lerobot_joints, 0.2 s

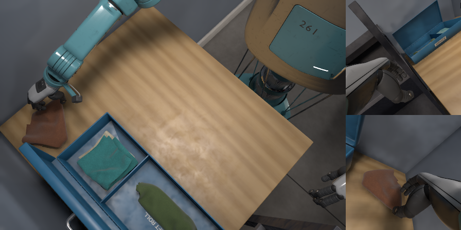R joints 58 48 -56 43 42 -47 47, 583 -590 912, 2 -2 -100, 73 -68 3, 45, tips 15 17 124, 21 77 125, 4 77 126. L joints 66 70 -89 137 20 -51 77, 408 193 1003, 16 -19 -97, -95 24 -20, 41, tips 15 -19 124, 21 -75 125, 4 -75 125. Torso joints 389. Base. Camera 646 -116 1773, -25 -15 -96, -52 86 1
{"right_j1.pos": 58.2, "right_j2.pos": 48.5, "right_j3.pos": -56.0, "right_j4.pos": 43.2, "right_j5.pos": 41.9, "right_j6.pos": -46.7, "right_j7.pos": 47.1, "right_grip.pos": 47, "right_thumb_x.pos": 14.9, "right_thumb_y.pos": 16.7, "right_thumb_z.pos": 124.3, "right_index_x.pos": 21.4, "right_index_y.pos": 76.6, "right_index_z.pos": 125.3, "right_middle_x.pos": 3.8, "right_middle_y.pos": 76.7, "right_middle_z.pos": 125.7, "left_j1.pos": 65.9, "left_j2.pos": 70.0, "left_j3.pos": -88.8, "left_j4.pos": 137.0, "left_j5.pos": 19.8, "left_j6.pos": -51.2, "left_j7.pos": 77.0, "left_grip.pos": 43, "left_thumb_x.pos": 14.6, "left_thumb_y.pos": -18.7, "left_thumb_z.pos": 124.1, "left_index_x.pos": 21.5, "left_index_y.pos": -74.6, "left_index_z.pos": 125.2, "left_middle_x.pos": 3.7, "left_middle_y.pos": -74.8, "left_middle_z.pos": 125.2, "t1.pos": 389.4, "forward.pos": 0.0, "left.pos": 0.0, "turn_left.pos": 0.0}

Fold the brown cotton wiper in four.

{"right_j1.pos": 58.4, "right_j2.pos": 47.1, "right_j3.pos": -55.9, "right_j4.pos": 40.2, "right_j5.pos": 42.1, "right_j6.pos": -45.2, "right_j7.pos": 45.8, "right_grip.pos": 48, "right_thumb_x.pos": 15.1, "right_thumb_y.pos": 17.2, "right_thumb_z.pos": 124.4, "right_index_x.pos": 21.4, "right_index_y.pos": 77.4, "right_index_z.pos": 125.3, "right_middle_x.pos": 3.8, "right_middle_y.pos": 77.6, "right_middle_z.pos": 125.7, "left_j1.pos": 65.9, "left_j2.pos": 70.0, "left_j3.pos": -88.8, "left_j4.pos": 137.0, "left_j5.pos": 19.8, "left_j6.pos": -51.2, "left_j7.pos": 77.0, "left_grip.pos": 43, "left_thumb_x.pos": 14.7, "left_thumb_y.pos": -18.4, "left_thumb_z.pos": 124.1, "left_index_x.pos": 21.4, "left_index_y.pos": -74.7, "left_index_z.pos": 125.2, "left_middle_x.pos": 3.8, "left_middle_y.pos": -74.9, "left_middle_z.pos": 125.1, "t1.pos": 389.4, "forward.pos": -0.1, "left.pos": 0.0, "turn_left.pos": 0.0}
